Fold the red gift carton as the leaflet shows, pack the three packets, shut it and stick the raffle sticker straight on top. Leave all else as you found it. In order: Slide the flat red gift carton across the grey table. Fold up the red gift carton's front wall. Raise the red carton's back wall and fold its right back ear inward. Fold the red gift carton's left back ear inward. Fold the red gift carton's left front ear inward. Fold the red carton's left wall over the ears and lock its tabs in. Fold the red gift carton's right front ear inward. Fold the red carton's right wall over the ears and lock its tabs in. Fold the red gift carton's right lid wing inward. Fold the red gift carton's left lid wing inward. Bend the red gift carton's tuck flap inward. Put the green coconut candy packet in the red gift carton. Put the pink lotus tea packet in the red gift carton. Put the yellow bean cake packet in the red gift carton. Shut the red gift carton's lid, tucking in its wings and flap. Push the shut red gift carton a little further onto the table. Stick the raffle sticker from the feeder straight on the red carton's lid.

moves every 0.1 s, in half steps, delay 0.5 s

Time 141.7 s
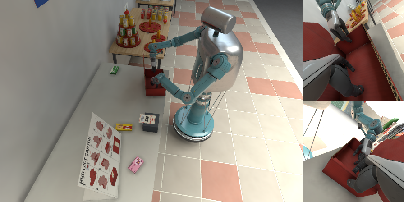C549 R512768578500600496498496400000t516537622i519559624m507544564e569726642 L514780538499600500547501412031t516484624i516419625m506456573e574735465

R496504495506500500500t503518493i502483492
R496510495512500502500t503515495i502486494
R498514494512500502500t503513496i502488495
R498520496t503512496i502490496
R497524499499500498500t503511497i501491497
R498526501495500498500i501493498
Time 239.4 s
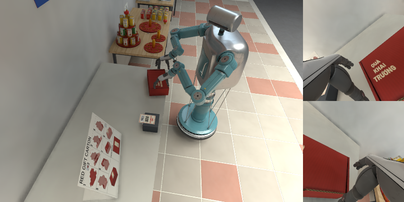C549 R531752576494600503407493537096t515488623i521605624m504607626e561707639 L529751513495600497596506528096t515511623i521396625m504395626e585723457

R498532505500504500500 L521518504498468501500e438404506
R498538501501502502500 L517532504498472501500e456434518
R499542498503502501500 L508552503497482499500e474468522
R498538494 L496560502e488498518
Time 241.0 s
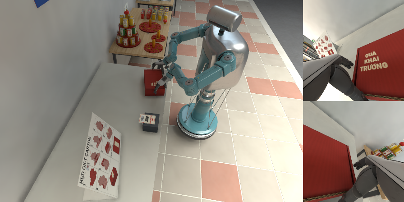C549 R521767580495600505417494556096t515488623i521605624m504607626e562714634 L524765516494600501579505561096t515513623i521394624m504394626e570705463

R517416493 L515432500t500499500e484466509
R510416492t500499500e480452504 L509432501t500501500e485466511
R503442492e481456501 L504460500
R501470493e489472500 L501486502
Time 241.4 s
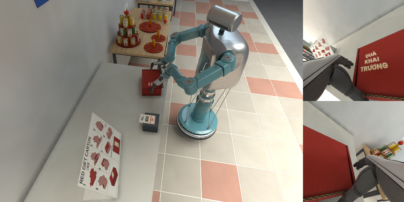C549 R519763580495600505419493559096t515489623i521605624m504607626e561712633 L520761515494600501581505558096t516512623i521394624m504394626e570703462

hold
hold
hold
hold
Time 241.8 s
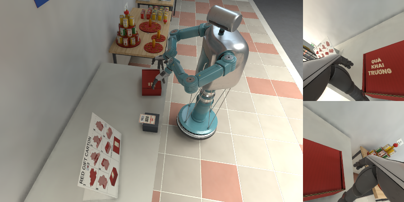C549 R521751580495600504419493559096t515488623i521605624m504607626e558705634 L522749515493600501581505558096t516512623i521394624m504394626e569696460

R498492512e498482516 L505500470
R496492528499496503500e500470532 L509492438488500498500
R495496539500484500500e509472553 L509482427491512499500
R495500535500470500500e517480562 L509482433496528500500
R495500535500462500500e521482567 L511484437497536499500
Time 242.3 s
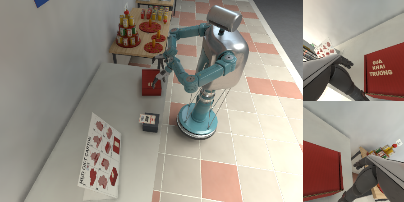C549 R521751580495600505419493559096t515488623i521605624m504607626e558704634 L522749515493600501581505558096t516512623i521394624m504394626e569696460

R497500529500464500500 L509486442498536501500
R500500520500476500500 L505490465500524500500
L502496488
L500498500
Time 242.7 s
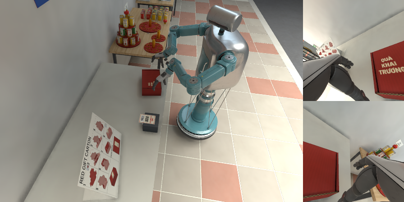C549 R520750585494600504415493552096t515488623i521605624m504607626e560699643 L523746503494600497584507553096t516512623i521394624m504394626e576692448

hold
hold
hold
hold
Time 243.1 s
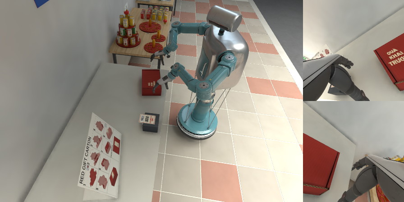C549 R520750590493600502406493533096t515488623i521605624m504607626e563697652 L525744494493600498594507534096t516512623i521394624m504394626e585689439

Ri499500500m500493500
Ri497500500m500470495
Ri495500499m501446475
Ri495500499m501448459
Ri498501500m500468457
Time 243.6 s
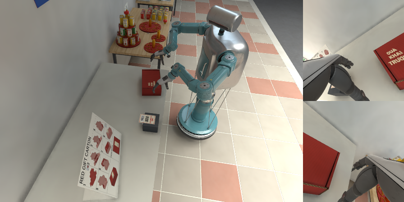C549 R520750590493600502406493534096t515488623i521605624m504606626e563697652 L525744494494600498594507535096t516512623i521394624m504394626e585689439

Ri498503499m500489476
Rm501497488
Rm501499494
B500501500
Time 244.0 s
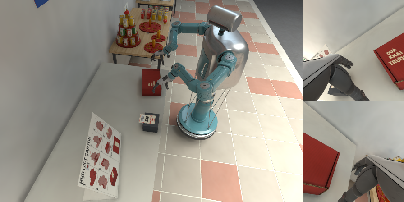C549 R520750590493600502406493534073t515488623i517602625m505549595e563697652 L525744494494600498594507535096t516512623i521394624m504394626e585689439

B503504504
B509509510
L498502496 B515516518
B521523525
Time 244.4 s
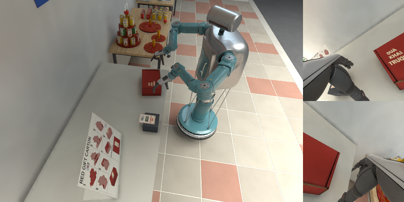C549 R520750590493600502406493534072t515488623i516605624m506544576e563697652 L525744494494600498594507535096t516512623i521394624m504394626e585689439

B526529531
B531535537
B535540542
B539544547
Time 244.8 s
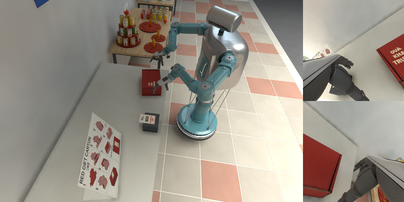C549 R516750583493600502405493531072t515488623i515605624m506543574e557697646 L523744487493600497593507537096t516512623i521394624m504394626e585689433

B541547550
B543550553
B544552555
B545553556
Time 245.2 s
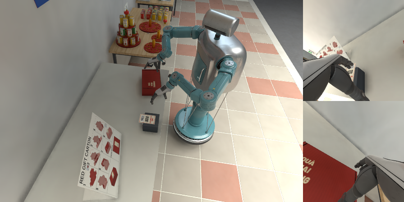C549 R502750553493600501402493520072t515488623i515605624m506543574e536697620 L520744458494600497588507547096t516512623i521394624m504394626e587689411

B545552555
B544551554
B542549552
B539546549
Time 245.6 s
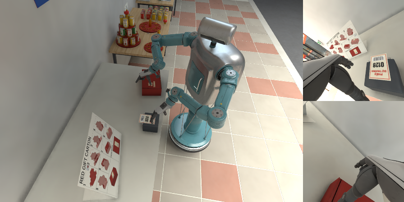C549 R486750500493600500400493502072t515488623i515605624m506543574e511697578 L521744410495600496578507562096t516512623i521394624m504394626e594689380

B536541544
B532537539
B528532534
B523526528
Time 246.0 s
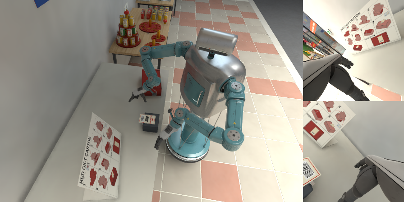C549 R480750456493600499401493488072t515488623i515605624m506543574e492697531 L528744372495600495568507573096t516512623i521394624m504394626e607689350

B518519521
B512512514
B506505507
hold
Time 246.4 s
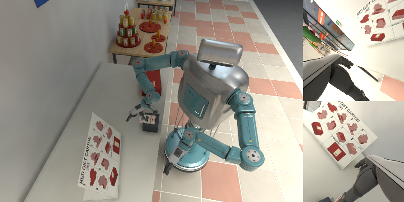C549 R481750419493600499403493476072t515488623i515605624m506543574e483697494 L538744341496600495559507581096t516512623i521394624m504394626e620689329

hold
hold
hold
Rt500502501i500498501
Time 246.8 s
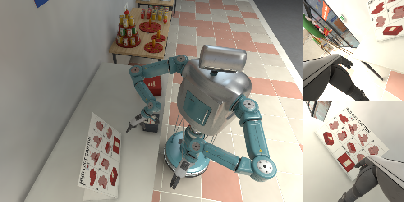C549 R482750404493600498404493471072t515488623i515605624m506543574e480697480 L543744330496600495555507583096t516512623i521394624m504394626e625689322

hold
hold
hold
Rt500502501i500497501
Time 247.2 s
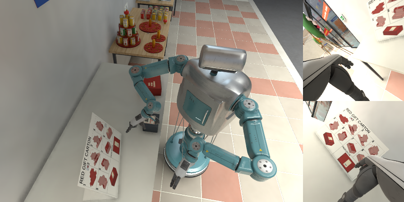C549 R482750405493600498404493471072t515488623i515605624m506543574e480697481 L543744331496600494555507583096t516512623i521394624m504394626e625689322

Rt500503501i500495501
Rt500501500i500498500
Rt500504500i500498500
Rt500505501i500496501
Rt500503500i500498500
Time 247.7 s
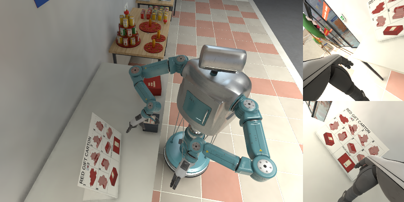C549 R482750405493600498404493471068t515490624i516603625m506543574e480697481 L543744330496600494555507583096t516512623i521394624m504394626e625689322

Rt500503501i500495501
Rt500499500i500501500
Rt500499500i499500500
Rt500503500i500497500m500500499
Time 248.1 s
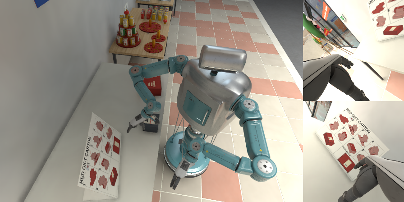C549 R482750405493600498404493471061t515495624i516599625m506543574e480697481 L543744330496600494555507583096t516512623i521394624m504394626e625689322

Rt500509501i500491501m500500497
Rt500511501i500490501
Rt500499499i500502499m500500501
Rt500497499i500503499
Rt500493499i500506499
Rt500498500i500501500
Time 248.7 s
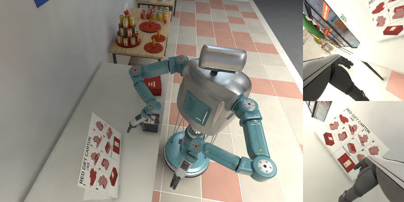C549 R482750405493600498404493471056t515497625i515594626m506543574e480697481 L543744330496600494555507583096t516512623i521394624m504394626e625689322

Rt500504500i500496500
Rt500509501i500491501m500500497
Rt500511501i500490501
Rt500499499i500503499m500500501
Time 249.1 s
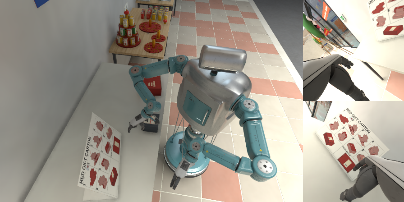C549 R482750405493600498404493471054t516499625i515593626m506543574e480697481 L543744330496600494555507583096t516512623i521394624m504394626e625689322

Rt500495499i500505499
Rt500494499i500505499
Rt500503500i500496500m500500499
Rt500503500i500497500m500501500
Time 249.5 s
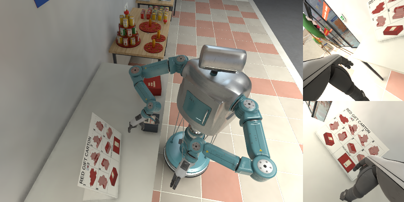C549 R482750405493600498404493471044t516506625i515586627m506543572e480697481 L543744330496600494555507583096t516512623i521394624m504394626e625689322

Rt500504500m500500501
Ri500498500m500500501
Rt500499500i499500500
Rt499500500i500499500
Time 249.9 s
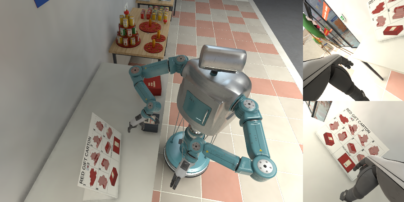C549 R482750405493600498404493471047t516504625i515588626m506543574e480697481 L543744330496600494555507583096t516512623i521394624m504394626e625689322

Rt499505500i500495500m500500498
Rt499502500i500498500m500500499
Rt500503500i500499500m500500501
Rt500502500i500497500m500500501
Rt500499500i500500499
Rt500503500i500498500
Rt500501500i500498500
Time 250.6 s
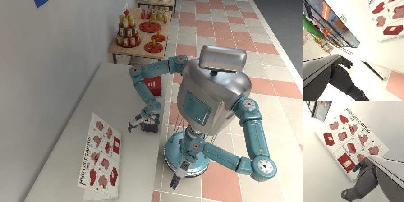C549 R482750405493600498404493471040t515508625i515584626m506544574e480697481 L543744330496600494555507583096t516512623i521394624m504394626e625689322

Rt500506500i500494500m500500498
Rt500501500i500499500m499500500
Rt500501500i500502500m500500501
Ri500499500m500500501
Ri500498500
Rt501504500i501494500m500500499
Rt500503500i500499500m500500499
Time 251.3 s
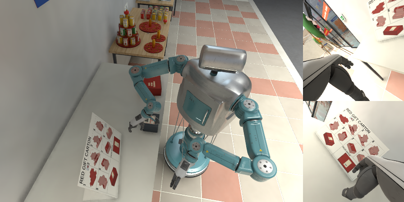C549 R482750405493600498404493471034t515512625i515579625m506544574e480697481 L543744330496600494555507583096t516512623i521394624m504394626e625689322

Rt500503500i500497500
Rt500500499i499500500m500500501
Rt500501500i500499500m500500501
Rt500505499i500495499m500500499
Rt500503500i500498500m501500500
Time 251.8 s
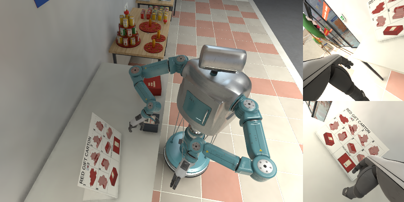C549 R482750405493600498404493471032t515513625i516577625m506544574e480697481 L543744330496600494555507583096t516512623i521394624m504394626e625689322

Rt500505500i500498500m500500501
Rt500502500i500498500m500500501
Rt500499500i500500501
Rt500501500i500499500
Rt500505499i500496499m500500499
Rt500503500i500497499m500501500
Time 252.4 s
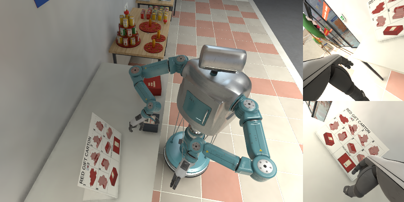C549 R482750405493600498404493471024t515519624i515573625m506543574e480697481 L543744330496600494555507583096t516512623i521394624m504394626e625689322

Rt500501500i500499500m499500500
Rt500503500i500496500m500500499
Rt500502501i500499501m500500501
Rt500502500i500498500m501500500
Ri500501500m500500501
Rt500501500i500499500
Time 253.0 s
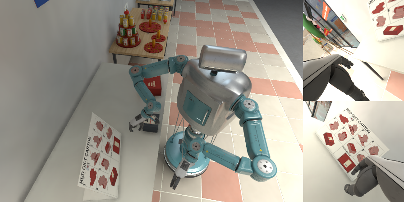C549 R482750405493600498404493471020t515522624i515571625m506544574e480697481 L543744330496600494555507583096t516512623i521394624m504394626e625689322

Rt500501500i500499500
Rt500505499i500494499m500500498
Rt500502500i500498500m500501500
Rt500502500i500498500m500500499
Rt500498501i500502501m500500501
Rt500499500
hold
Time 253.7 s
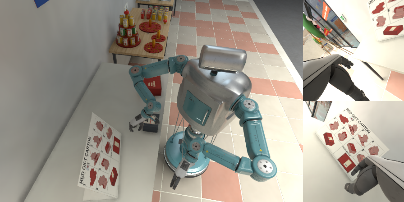C549 R482750405493600498404493471013t516526624i516566625m506543573e480697481 L543744330496600494555507583096t516512623i521394624m504394626e625689322

Rt500501500
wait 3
R499500498
R498502494497498499500
R493504488493496499500
R489506483490494498500
R486506478488490496500
R482504473483488496500
R479504470481486497500
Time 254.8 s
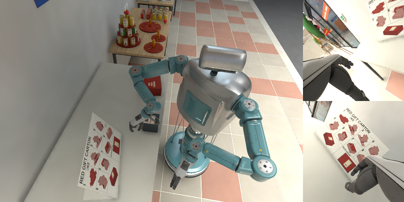C549 R482750404493600497405493471013t516527624i516567626m506543574e480697481 L543744330496600494555507583096t516512623i521394624m504394626e625689322

R476504469480484498500
R474502468476482499500
R469498467474478500500
R466496471473476503500
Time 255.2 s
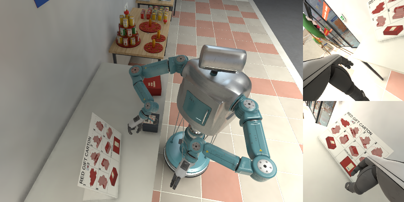C549 R479751399497599487407492465013t516527624i516567626m506543574e480698483 L543744330496600494555507583096t516512623i521394624m504394626e625689322

R465492473473474507500
R463490479472472510500
R463486485472470512500
R465484495473468513500
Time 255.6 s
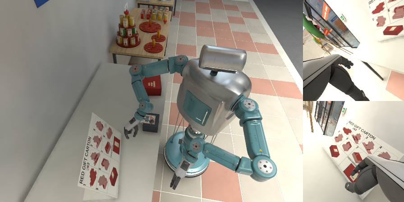C549 R474751392500596472412487455013t516527624i516567626m506543574e481699488 L543744330496600494555507583096t516512623i521394624m504394626e625689322

R469484504475466517500
R474486515475464519500
R480488524476462521500
R484488535479460522500
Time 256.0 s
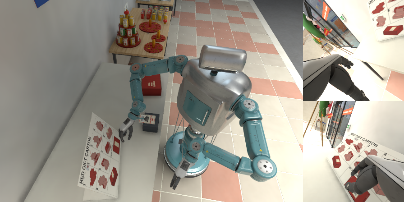C549 R466748387502588453425470441013t516527624i516567626m506543574e481701495 L543744330496600494555507583096t516512623i521394624m504394626e625689322

R491492545481458523500
R497496555484458524500
R505502565486458523500
R509504574488458522500
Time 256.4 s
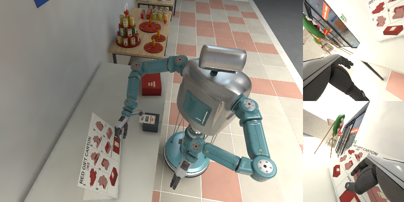C549 R461746389503580441445452432013t516527624i516567626m506543574e483702504 L543744330496600494555507583096t516512623i521394624m504394626e625689322

R514508581491456521500
R518510586492458518500
R522512588495458515500
R523512592496460512500e512498530
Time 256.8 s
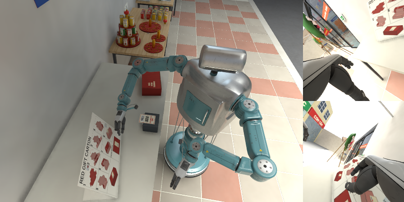C549 R460745400509574434476437426013t516527624i516567626m506543574e485703512 L543744330496600494555507583096t516512623i521394624m504394626e625689322

R524510594498462512500
R524510594499464509500
R524506590499466507500
R522506584500468504500
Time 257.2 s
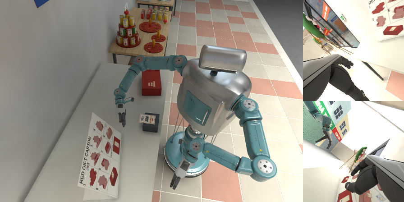C549 R464746418518572433507431428013t516527624i516567626m506543574e487701519 L543744330496600494555507583096t516512623i521394624m504394626e625689322

R521504576501472502500
R518502568503476501500
R516500560502480499500
R512498549502484499500
